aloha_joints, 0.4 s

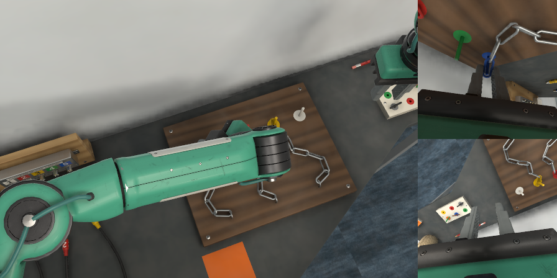R joints 104 59 -90 76 -86 102 -162, 646 -495 202, 1 0 -100, 1 100 0, 28. L joints 95 -23 -110 56 -101 102 -46, 613 -158 47, 33 53 -78, -84 54 0, 15. Torso joints 537. Camera 327 -156 848, 36 -2 -93, -6 -100 0
[1.659, -0.400, -1.921, 0.970, -1.766, 1.778, -0.804, 0.14, 1.807, 1.023, -1.575, 1.319, -1.502, 1.782, -2.830, 0.25, 0.537]

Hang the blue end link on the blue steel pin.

[1.665, -0.354, -1.916, 1.007, -1.764, 1.761, -0.809, 0.10, 1.807, 1.024, -1.575, 1.319, -1.502, 1.782, -2.830, 0.25, 0.537]
